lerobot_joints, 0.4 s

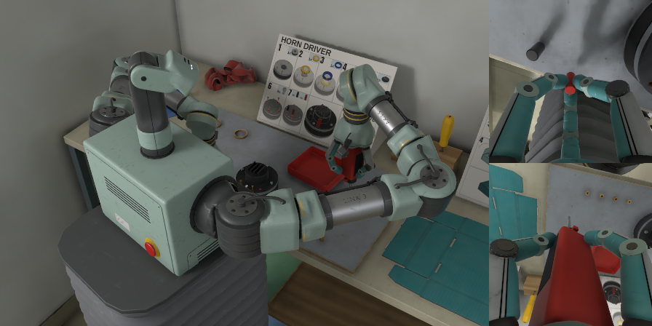R joints 90 38 -72 111 -133 136 123, 449 -171 1053, -1 0 -100, 17 99 0, 41, tips 0 -28 144, 26 13 145, -25 13 145. L joints 75 53 -97 140 -142 103 29, 307 218 855, -2 0 -100, 89 -46 -2, 7, tips 0 12 145, 10 -6 146, -10 -6 146. Torso joints 372. Base. Camera -456 -784 1986, 51 57 -64, 71 -70 -5
{"right_j1.pos": 90.4, "right_j2.pos": 38.0, "right_j3.pos": -72.1, "right_j4.pos": 111.1, "right_j5.pos": -133.5, "right_j6.pos": 135.7, "right_j7.pos": 123.4, "right_grip.pos": 29, "right_thumb_x.pos": 0.0, "right_thumb_y.pos": -28.1, "right_thumb_z.pos": 144.3, "right_index_x.pos": 25.8, "right_index_y.pos": 13.1, "right_index_z.pos": 144.6, "right_middle_x.pos": -25.5, "right_middle_y.pos": 13.1, "right_middle_z.pos": 144.7, "left_j1.pos": 74.5, "left_j2.pos": 53.5, "left_j3.pos": -97.0, "left_j4.pos": 140.4, "left_j5.pos": -141.9, "left_j6.pos": 102.6, "left_j7.pos": 29.0, "left_grip.pos": 5, "left_thumb_x.pos": 0.0, "left_thumb_y.pos": 11.6, "left_thumb_z.pos": 145.4, "left_index_x.pos": 10.0, "left_index_y.pos": -5.9, "left_index_z.pos": 146.1, "left_middle_x.pos": -10.1, "left_middle_y.pos": -5.5, "left_middle_z.pos": 145.9, "t1.pos": 372.2, "forward.pos": 0.0, "left.pos": 0.0, "turn_left.pos": 0.0}

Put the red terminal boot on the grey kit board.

{"right_j1.pos": 90.5, "right_j2.pos": 38.0, "right_j3.pos": -72.1, "right_j4.pos": 111.1, "right_j5.pos": -133.4, "right_j6.pos": 135.8, "right_j7.pos": 123.4, "right_grip.pos": 18, "right_thumb_x.pos": 0.0, "right_thumb_y.pos": -3.9, "right_thumb_z.pos": 133.1, "right_index_x.pos": -7.5, "right_index_y.pos": -5.0, "right_index_z.pos": 123.8, "right_middle_x.pos": 8.3, "right_middle_y.pos": -4.2, "right_middle_z.pos": 123.8, "left_j1.pos": 72.6, "left_j2.pos": 53.3, "left_j3.pos": -98.0, "left_j4.pos": 139.4, "left_j5.pos": -144.0, "left_j6.pos": 101.3, "left_j7.pos": 29.2, "left_grip.pos": 3, "left_thumb_x.pos": 0.0, "left_thumb_y.pos": -2.3, "left_thumb_z.pos": 137.4, "left_index_x.pos": -10.0, "left_index_y.pos": 6.1, "left_index_z.pos": 133.1, "left_middle_x.pos": 9.9, "left_middle_y.pos": 4.5, "left_middle_z.pos": 132.9, "t1.pos": 372.3, "forward.pos": 0.0, "left.pos": 0.0, "turn_left.pos": 0.0}
